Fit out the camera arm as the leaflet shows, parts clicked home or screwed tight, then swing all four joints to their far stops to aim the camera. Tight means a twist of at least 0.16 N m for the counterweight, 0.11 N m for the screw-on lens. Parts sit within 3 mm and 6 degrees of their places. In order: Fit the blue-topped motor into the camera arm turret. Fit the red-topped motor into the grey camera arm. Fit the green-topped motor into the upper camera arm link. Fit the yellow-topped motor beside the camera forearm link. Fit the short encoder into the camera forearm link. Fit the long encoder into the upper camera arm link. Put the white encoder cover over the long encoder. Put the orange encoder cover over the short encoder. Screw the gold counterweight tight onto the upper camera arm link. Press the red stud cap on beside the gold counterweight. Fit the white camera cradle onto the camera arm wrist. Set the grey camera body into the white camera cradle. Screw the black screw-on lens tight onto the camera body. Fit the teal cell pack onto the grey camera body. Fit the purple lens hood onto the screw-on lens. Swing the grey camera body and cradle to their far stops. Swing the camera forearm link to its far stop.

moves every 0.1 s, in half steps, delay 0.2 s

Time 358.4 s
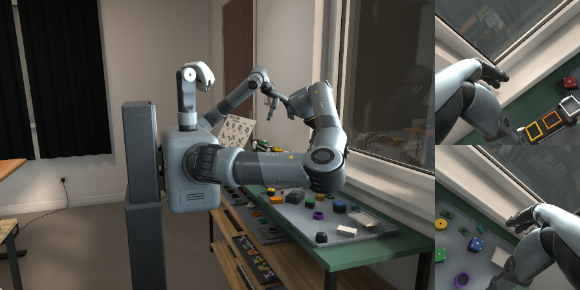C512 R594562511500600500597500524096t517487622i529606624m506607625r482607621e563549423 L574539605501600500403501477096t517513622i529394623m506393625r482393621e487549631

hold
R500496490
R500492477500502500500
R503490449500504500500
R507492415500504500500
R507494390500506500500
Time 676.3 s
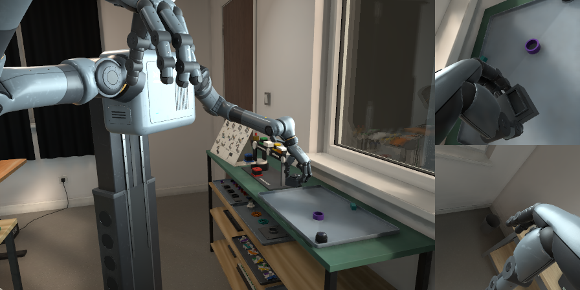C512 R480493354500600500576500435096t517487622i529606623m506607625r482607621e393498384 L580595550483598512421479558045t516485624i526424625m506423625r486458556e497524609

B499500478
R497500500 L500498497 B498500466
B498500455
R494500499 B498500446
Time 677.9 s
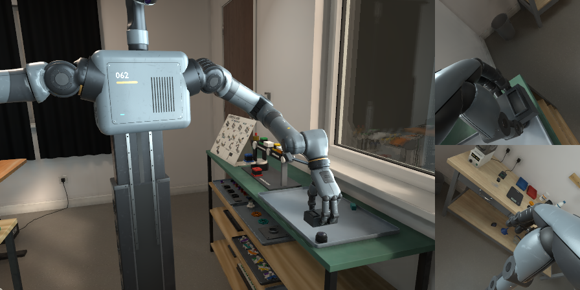C512 R378493362500600500523500403096t517487622i529606623m506607625r482607621e326498438 L575595459494598520472479594045t516485624i526424625m506423625r486458556e544524556

B498500459
L501500502 B499500469
R504498499 B499500481
L501500502 B500500492
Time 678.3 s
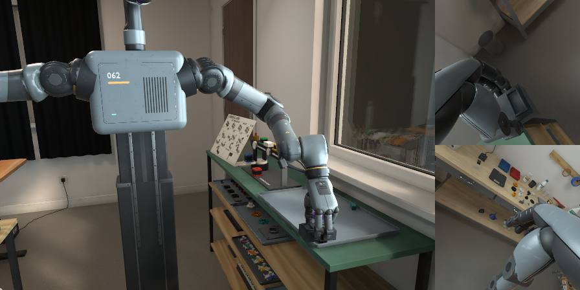C512 R355493374500600500507500400096t517487622i529606623m506607625r482607621e316498457 L565595439497598521487479597045t517485624i526423625m506423625r486458556e550524539

R503500498 L502500503500498500500 B508500499
B523500501
B538500501
B547500500
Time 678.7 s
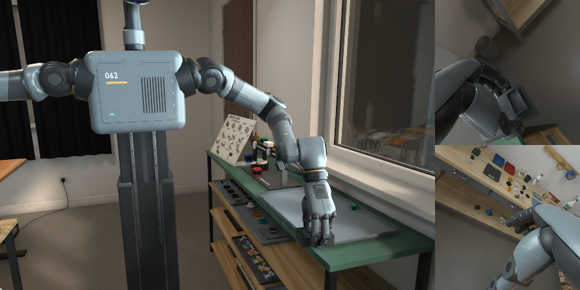C512 R351493376500600500504500400096t517487622i529606623m506607625r482607621e314498460 L562595434498598521490479597045t517485624i526423625m506423625r486458556e551524535

B549500500
B542500500
L499496506 B528500500
B512500501
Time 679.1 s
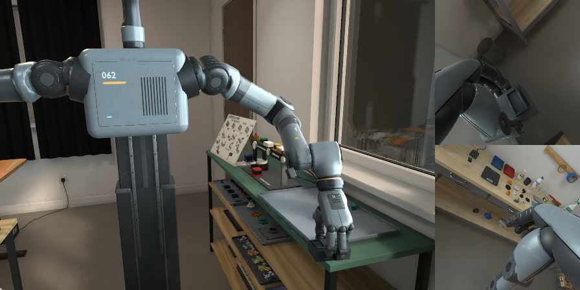C512 R355494356500600500504500400096t517487622i529606623m506607625r482607621e318498442 L567596415498598521489479597045t517485624i526423625m506423625r486458556e555524517

B502500507
B498500516
B498500529
R505502491 B498500540
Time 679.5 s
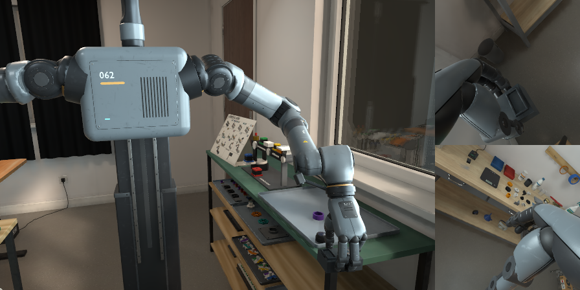C512 R357493349500600500504500400096t517487622i529606623m506607625r482607621e320498434 L569596409498598521489479597045t517485624i526423625m506423625r486458556e556524510

L505502496 B498500550
R504500499 Lt503464490 B497500558
B497500565
B497500571
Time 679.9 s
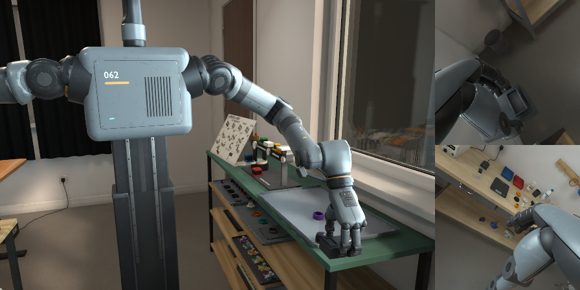C512 R373493341500600500515500401096t517487622i529606623m506607625r482607621e326498422 L576596424495598521478479595045t517485624i526423625m506423625r486458556e552524524

B496500576
R502502496 L500500500 B496500579
L500500500 B496500581
B497500582
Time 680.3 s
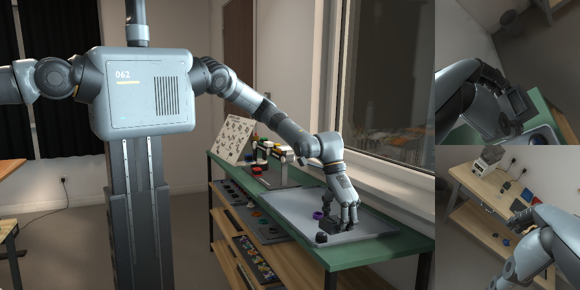C512 R403493333500600500535500406096t517487622i529606623m506607625r482607621e341498402 L585595456491598519459479589045t517485624i526424625m506423625r486458556e542524547

R500498503 B497500580
B496500576
B496500570
B497500564
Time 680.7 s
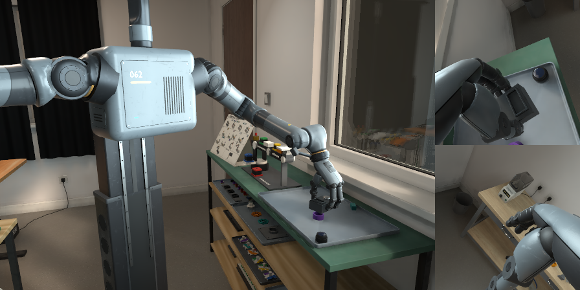C512 R440493330500600500556500417096t517487622i529606623m506607625r482607621e363497382 L587596492487598516439479577045t517485624i526424625m506423625r486458556e523524571

L499498498 B498500557
R499500498 B498500548
R499500498 B498500538
R496500498 L500498497 B498500527
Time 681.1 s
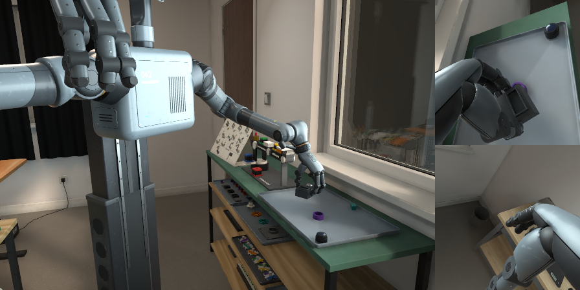C512 R469493334500600500571500430096t517487622i529606623m506607625r482607621e384497370 L582596522484598513426479563045t517485624i526424625m506423625r486458556e504524587

R494500499 B499500515
R494500499 L499498496
hold
hold
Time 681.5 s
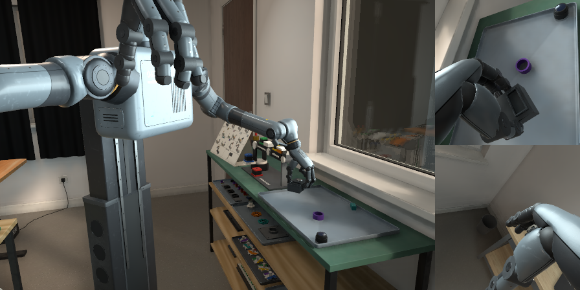C512 R482493338500600500577500436096t517487622i529606623m506607625r482607621e394498366 L578596535483598512420479557045t517485624i526424625m506423625r486458556e495524593

hold
hold
hold
hold
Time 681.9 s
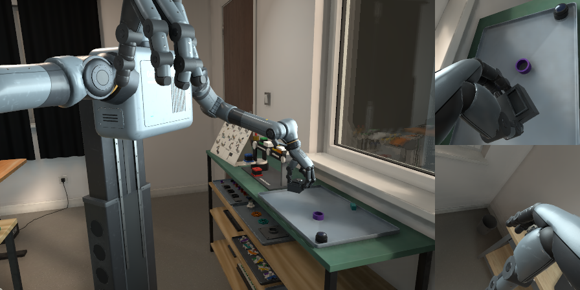C512 R482493337500600500577500436096t517487622i529606623m506607625r482607621e394498366 L579596534483598512420479557045t517485624i526424625m506423625r486458556e495524593

R499500498 L500498500
hold
hold
L494490502500494500500
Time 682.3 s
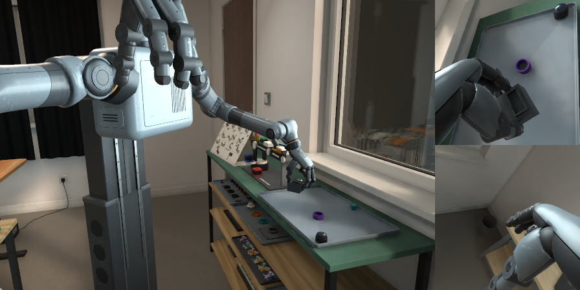C512 R482493337500600500577500436096t517487622i529606623m506607625r482607621e394498366 L579596534483598512420479557045t517485624i526424625m506423625r486458556e495524593

L487478506500488500500
L474472513500474500500
L461470518500460500500
L449466523500450500500
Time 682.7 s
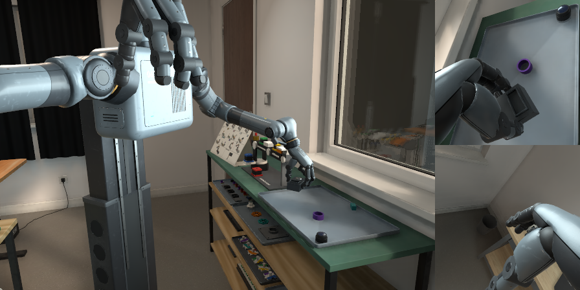C512 R482493337500600500577500436096t517487622i529606623m506607625r482607621e394498366 L578593535483598511418479553045t517485624i526424625m506423625r486458556e494523593

L444460527500446500500
L443460528500444500500
L443460528501442502500
L441460529501442502500
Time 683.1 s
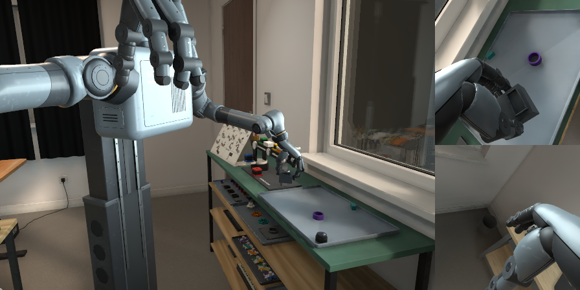C512 R482493337500600500577500436096t517487622i529606623m506607625r482607621e394498366 L567586539480598504405480522045t517485624i526424625m506423625r486458556e479524595

L444462527503444500500
L462472520503460500500e452530472
L483482514500476500500e463562450
L497486512502484499500e464608401
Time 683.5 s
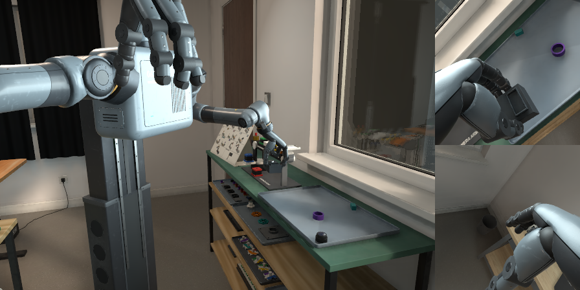C512 R482493337500600500577500436096t517487622i529606623m506607625r482607621e394498366 L555578545480598496404480481045t517485624i526424625m506423625r486458556e464526593

L495488509503486500500e468632351
L490490503501486502500e482612343
L487492503500488503500e496578360
L489490506501488502500e507554377
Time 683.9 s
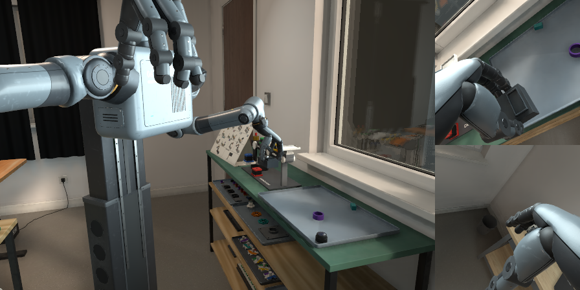C512 R482493338500600500577500436096t517487622i529606623m506607625r482607621e394498366 L552575548482598493408481466045t517485624i526424625m506423625r486458556e455546572

L490490510501484502500e516542385
L492480522501468502500e529532402
L493468533501452502500e543522442
L508462542501444502500e560518488
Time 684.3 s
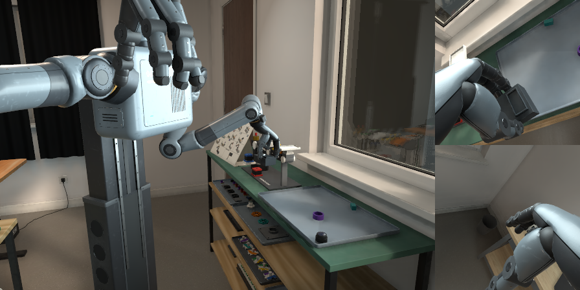C512 R482493337500600500577500436096t517487622i529606623m506607625r482607621e394498366 L550573549482598490412480456045t517485624i526424625m506423625r486458556e455559545

L523460548500444500500e579516509
L536464551502448499500e592514503
L542468549502454499500e611512450
L546468545503456500500e633502407
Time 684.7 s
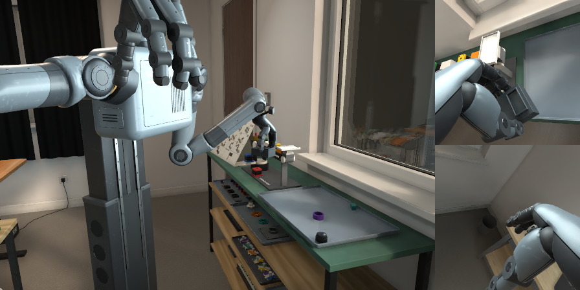C512 R481493337500600500577500436096t517487622i529606623m506607625r482607621e394498366 L551565558487598484435479427045t517485624i526424625m506423625r486458556e467563538

L552466546501452502500e646482407
L557462552501446502500e645466438
L559460558503444500500e633456468
L560462562503444500500t502465490e616450492
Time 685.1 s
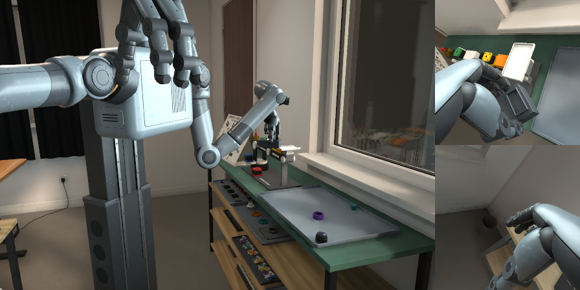C512 R482493337500600500577500436096t517487622i529606623m506607625r482607621e394498366 L561559568493598480465479409045t517485624i526424625m506423625r486458556e494563524

L561472561503444500500e597450512
L561486557504450499500e577454516
L553510544504462499500e557462501
L542530530502474499500e533476494
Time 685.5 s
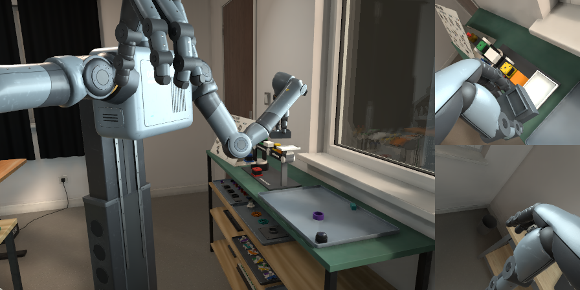C512 R482493338500600500577500436096t517487622i529606623m506607625r482607621e394498366 L574552580501598478506478403045t516485624i526424625m506423625r486458556e520553521

L524540514502488499500e508494494
L509536508t505464490
L502520503
hold
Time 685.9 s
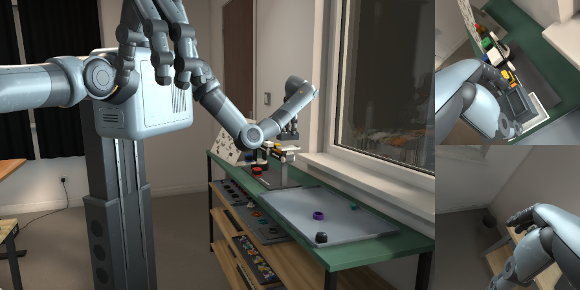C512 R482493337500600500577500436096t517487622i529606623m506607625r482607621e394498366 L582557587505598479526479406045t515485624i526424625m506423625r486458556e528548521

hold
hold
L501508494500498500500
L500516490500496500500
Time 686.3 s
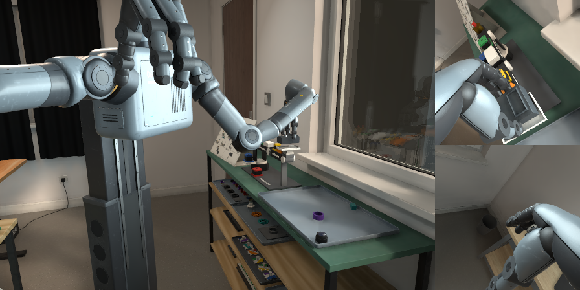C512 R482493337500600500577500436096t517487622i529606623m506607625r482607621e394498366 L583560587505598480526479406045t516485624i526424625m506423625r486458556e527548521

L498520491
L499518496
L500516497
L500512500
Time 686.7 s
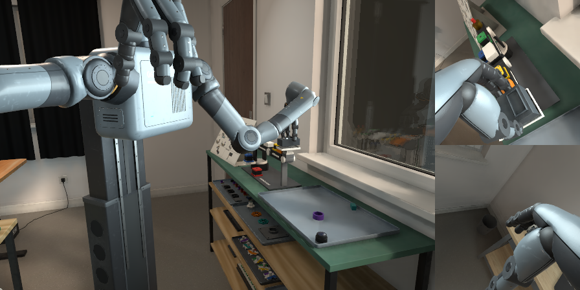C512 R482493337500600500577500436096t517487622i529606623m506607625r482607621e394498366 L583563586506598480527479406045t516485624i526424625m506423625r486458556e525549519

L500508500
L500504500
hold
hold
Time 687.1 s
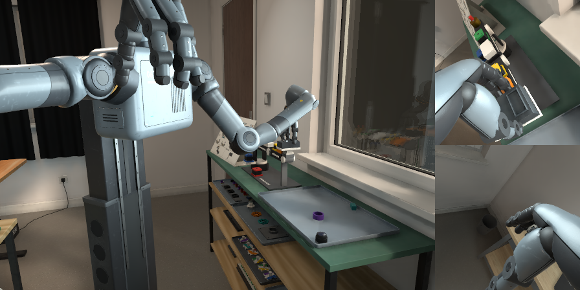C512 R482493337500600500577500436096t517487622i529606623m506607625r482607621e394498366 L583565585506598480527479406045t516485624i526424625m506423625r486458556e524550519

L500510500
L500518500
L500524500
L500528500
L502530499
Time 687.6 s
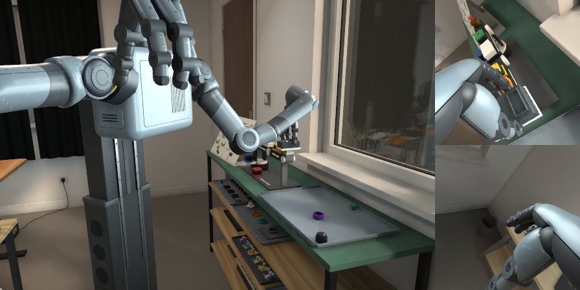C512 R481493337500600500577500436096t517487622i529606623m506607625r482607621e394498366 L583566585506598481527480406045t516485624i526424625m506424624r486458556e524550519

L502526499
L502516499
L502506499
L502498499
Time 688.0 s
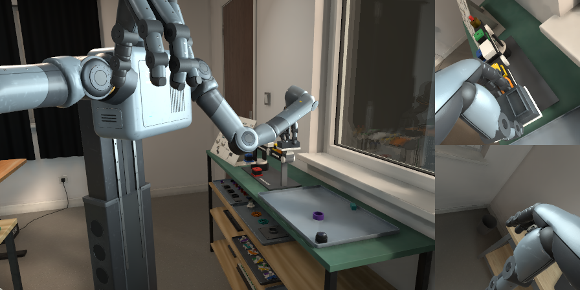C512 R481493337500600500577500436096t517487622i529606623m506607625r482607621e394498366 L583566586507598481527480406045t516486623i526425625m506424624r486458556e524550519

L500492497
L500492497
hold
hold
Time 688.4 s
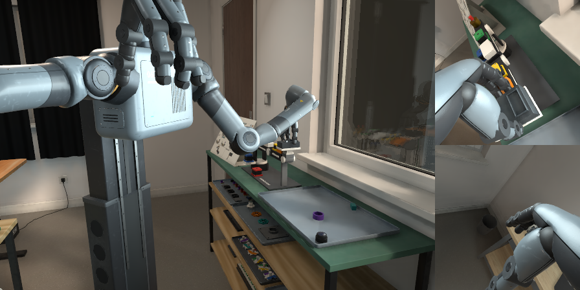C512 R482493338500600500577500436096t517487622i529606623m506607625r482607621e394498366 L583566586505598480527479406045t516486623i526424625m506424624r486458556e524550519

L499498498t503472494i499515497m500514496
L500500500t501490499i500505499m500505499
Lt500501500i500499500m500499500
Lt500501500i500499500m500499500
Lt500502500i500499500m500499500
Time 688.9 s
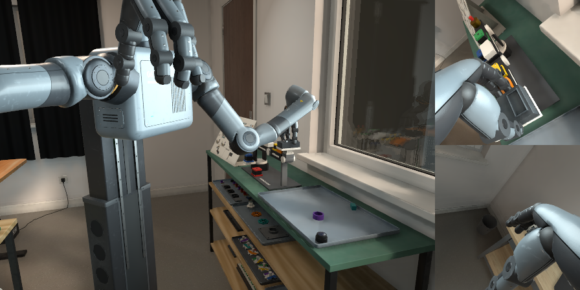C512 R482493337500600500577500436096t517487622i529606623m506607625r482607621e394498366 L583566586506598480527480406046t516486624i526424625m506423625r486458556e524550519

Lt500502500i500498500m500498500
Lt500505500i500495500m500495500r500501502
Lt501508500i501488500m500488500r500501505
Lt501506500i501491500m500491500r500501505
Lm500495500r500501505
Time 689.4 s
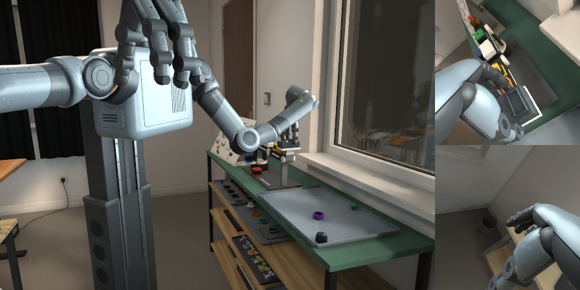C512 R482493337500600500577500436096t517487622i529606623m506607625r482607621e394498366 L583565585506598480527479406055t516491624i527419625m506418625r487458557e524550519

L500496500t500498500i500502500m500502500r500501507
L500476500t500493500i500502500m500504500r500501505
L500454497t500498500i500501500m500502500
L500444490500504500500t500495500i500502500m500503500
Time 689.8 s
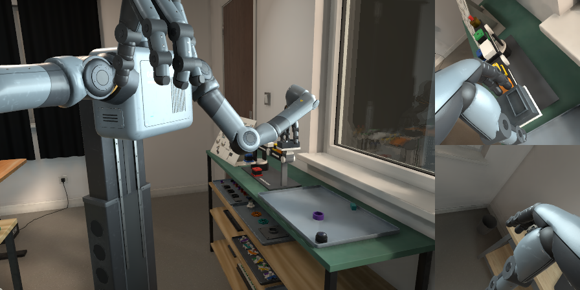C512 R482493337500600500577500436096t517487622i529606623m506607625r482607621e394498366 L583565585506598480527479406065t517494624i527413625m506412625r487460565e524550519

L503446478503510500500t500502500i500501500m500500499
L508464453504524502500
L514488425504538502500m500499500
L517500399507550502500t500501500
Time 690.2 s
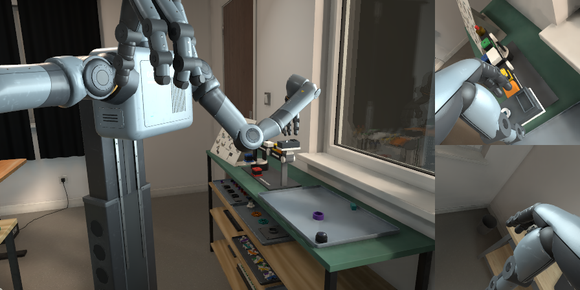C512 R482493337500600500577500436096t517487622i529606623m506607625r482607621e394498366 L583553582505598481522481404060t517491624i527414625m506415624r487460566e527547519

L519502383510556500500
L519502377510560500500e438530470
L519504377509562498500e436538513
L518506378507562497500e442536533
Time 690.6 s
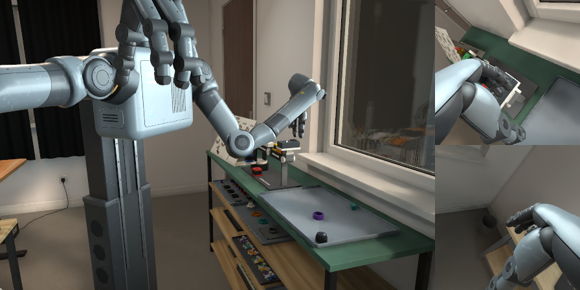C512 R482493337500600500577500436096t517487622i529606623m506607625r482607621e394498366 L587553560498599487485487402062t517492624i527414625m506414625r487460566e519551509

L518508378507560497500e453528535
L515514375505556496500e462520526
L510524372505550496500e464516519
L503536375503538495500e464514513
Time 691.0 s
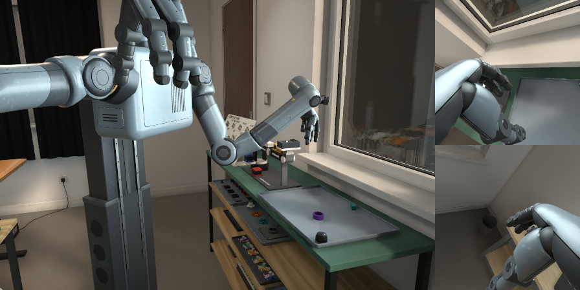C512 R482493338500600500577500436096t517487622i529606623m506607625r482607621e394498366 L591554534497600496443495418062t517492624i527414625m506414625r487460566e507558513

L496550380502528496500e469512512
L490562388500516497500e475510517
L485570394499506498500e478506507
L481578400499498498500e485504504
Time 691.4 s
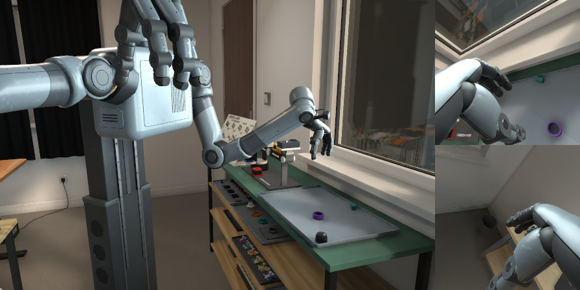C512 R482493337500600500577500436096t517487622i529606623m506607625r482607621e394498366 L590562507499600501424500436062t517492624i527414625m506414625r487460566e500561516

L477584401497492500500e489502493
L475586405497488500500e498500491
L475586408497488500500e503496482
L477586416500490500500e510494484
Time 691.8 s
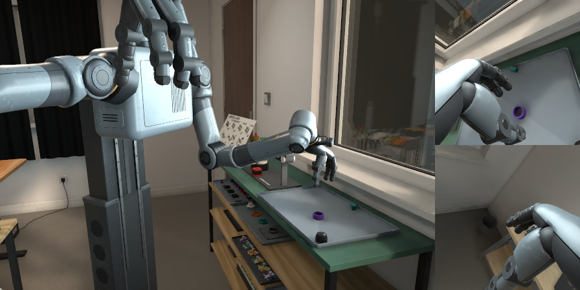C512 R482493337500600500577500436096t517487622i529606623m506607625r482607621e394498366 L586579485500600500425500433062t517492624i527414625m506414625r487460566e496562517

L480586427500492500500e513494482
L488574456498494501500e507496487
L495558481
L499530496
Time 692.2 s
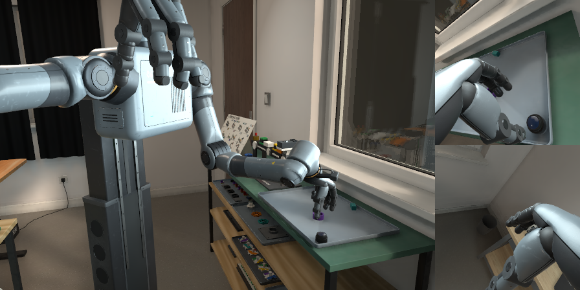C512 R482493337500600500577500436096t517487622i529606623m506607625r482607621e394498366 L581598468500600501430501428062t517492624i527414625m506414625r487460566e498561513

L498510501499500498500
hold
hold
hold
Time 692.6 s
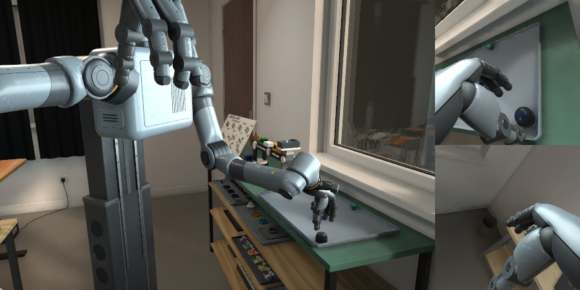C512 R482493337500600500577500436096t517487622i529606623m506607625r482607621e394498366 L581604467500600500431500427062t517492624i527414625m506414625r487460566e498561512

hold
L500512500t500495500i500504500m500505500
L499524498e506500508
L496534498i500504500m500505500e515500516
L499538498t500496500i500504500m500505500e518498519
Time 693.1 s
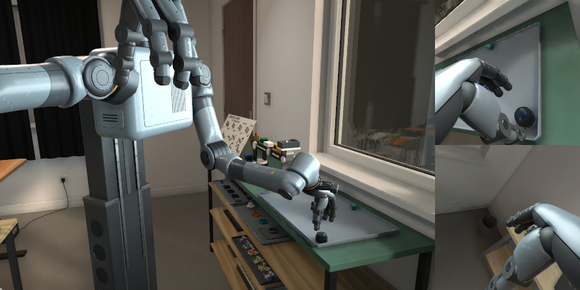C512 R482493337500600500577500436096t517487622i529606623m506607625r482607621e394498366 L581604467500600500431500427060t517492624i527415625m506415625r487460566e498561512

L500542500t500496500i500505500e519498518
L500538500t500497500i500502500m500502500e518498516
L498524501t501486498i500507499m500507498r500500498e510498510
Lt500499500i500502500m500501500r500500501
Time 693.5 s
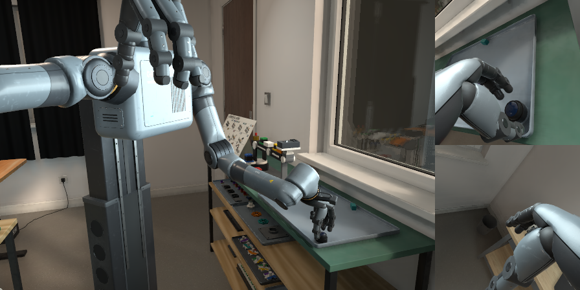C512 R482493337500600500577500436096t517487622i529606623m506607625r482607621e394498366 L581612467500600500431501427049t517486624i527420625m506421625r487460566e502560516

Li500501500r500500501
Li500498500m500497501
Lt500498500i500503500m500503500
L501500502t500491500i499509500m500509500
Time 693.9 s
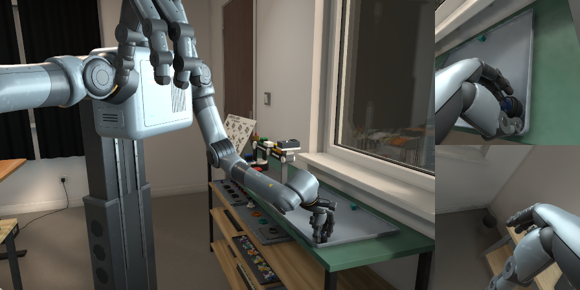C512 R482493337500600500577500436096t517487622i529606623m506607625r482607621e394498366 L580616467500600500431500427040t517481623i526424625m506424624r487460567e503560517

L501502502t500488500i499512500m500512500e509498508
Lt500492500i499508500m500508500
Lt501496499i500501499m500500499r500500499
Lt501488497i500503498m500502498r500500497
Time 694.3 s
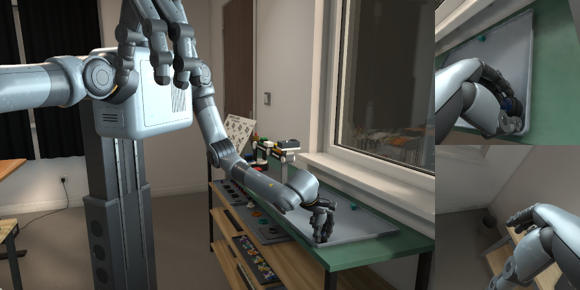C512 R482493337500600500577500436096t517487622i529606623m506607625r482607621e394498366 L580616467500600500431500427030t517477624i526430625m506430625r487460567e504560517

Lt502482495i500507498m500505497
Li499508498r500500497
L500496500t502483496i499511498m500509498r500500497
L500480503r500500497e507500509
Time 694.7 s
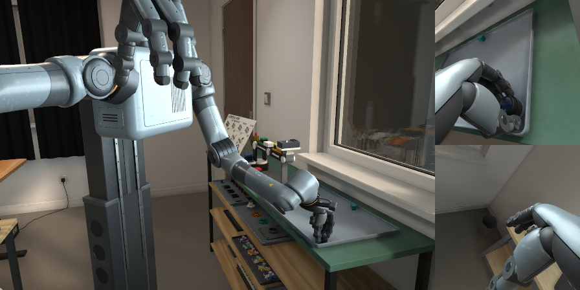C512 R482493337500600500577500436096t517487622i529606623m506607625r482607621e394498366 L581616467500600500431500427029t517475623i526429624m506430624r487460565e504560518

L503462507r500500497e509500518
L512450528500504500500m500509497r500500497
L523444551500508500500
L534442578500510500500t502482495m500508497r500499497e496502552
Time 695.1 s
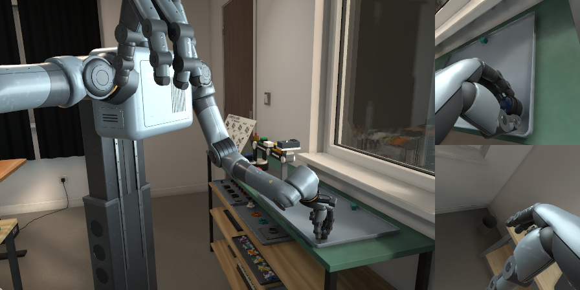C512 R482493337500600500577500436096t517487622i529606623m506607625r482607621e394498366 L581612468501600500431501427028t517475623i526430625m506431625r487460561e505560520

L539442594501512502500e497500561
L543444602501514502500e502496570
L545446605500514500500r500499499e505492573
L541448606500514500500e503486574
